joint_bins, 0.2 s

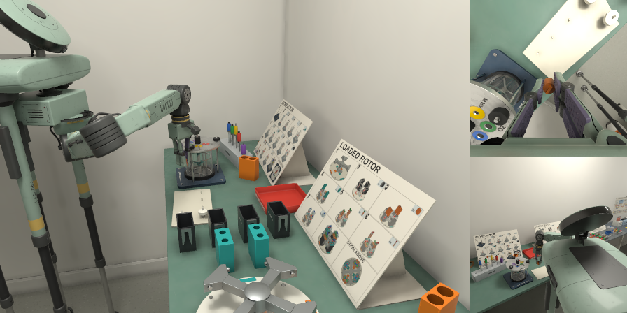R joints 49 107 -72 125 -66 95 108, 569 112 147, 0 -1 -100, -46 -89 0, 17. Torso joints 618. Base. Camera 985 -1035 624, -18 91 -36, 98 18 -3

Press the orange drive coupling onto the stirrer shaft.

108 144 134 108 143 132 143 21 128 128 128 128
